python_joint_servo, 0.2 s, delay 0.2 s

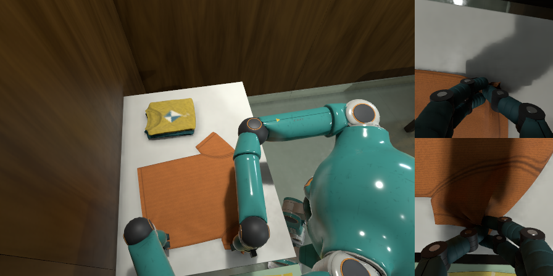R joints 124 4 -73 89 -91 92 76, 304 203 803, -1 0 -100, -82 -57 1, 0, tips 0 -3 142, 12 6 145, -12 -2 141. L joints 125 77 -101 90 -75 75 71, 571 303 801, -1 0 -100, 82 57 -1, 0, tips 0 7 146, 12 -3 147, -12 -4 147. Torso joints 332. Base. Camera 362 339 1660, 20 -48 -85, -94 -35 -2
right.servo_j([2.156, 0.076, -1.272, 1.558, -1.593, 1.604, 1.335])
right.gripper.move(0.000)
right.move_thumb(0.000, -0.003, 0.142)
right.move_index(0.012, 0.006, 0.145)
right.move_middle(-0.012, -0.002, 0.141)
left.servo_j([2.187, 1.335, -1.762, 1.575, -1.309, 1.312, 1.245])
left.gripper.move(0.000)
left.move_thumb(0.000, 0.007, 0.146)
left.move_index(0.012, -0.003, 0.147)
left.move_middle(-0.012, -0.004, 0.147)
torso.move(0.332)
base.move(0.000, 0.000, 0.000)

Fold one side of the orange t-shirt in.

right.servo_j([2.190, 0.103, -1.230, 1.572, -1.553, 1.639, 1.333])
right.move_thumb(0.000, 0.011, 0.133)
right.move_index(0.012, -0.009, 0.138)
right.move_middle(-0.012, -0.007, 0.138)
left.servo_j([2.212, 1.329, -1.747, 1.559, -1.295, 1.350, 1.243])
left.move_thumb(0.000, -0.019, 0.130)
left.move_index(0.012, 0.017, 0.136)
left.move_middle(-0.012, 0.015, 0.136)
